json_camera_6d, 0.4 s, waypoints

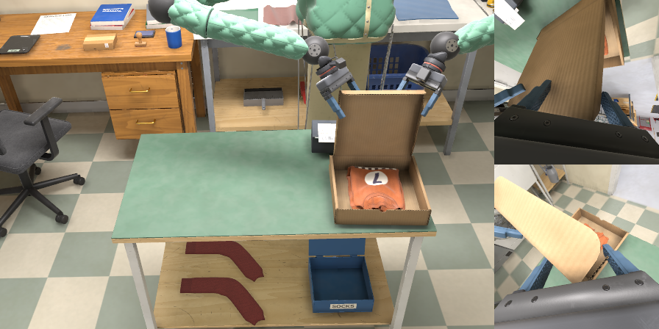R 324 -179 1620, 55 83 8, -69 51 -52, 95. L 505 -183 1612, -49 87 9, 70 46 -55, 93. Base. Camera 1165, -4 -78 -62
{"right": {"position": [0.324, -0.179, 1.620], "rotation": [0.472, -0.229, -0.851, -0.687, 0.509, -0.518], "gripper": 0.095}, "left": {"position": [0.505, -0.183, 1.612], "rotation": [0.518, 0.205, 0.831, 0.700, 0.457, -0.549], "gripper": 0.093}, "base": [0.000, 0.000, 0.000]}

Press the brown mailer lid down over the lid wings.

{"right": {"position": [0.326, -0.176, 1.615], "rotation": [0.495, -0.252, -0.831, -0.647, 0.531, -0.547], "gripper": 0.092}, "left": {"position": [0.505, -0.184, 1.614], "rotation": [0.516, 0.194, 0.834, 0.705, 0.457, -0.542], "gripper": 0.092}, "base": [0.000, 0.000, 0.000]}
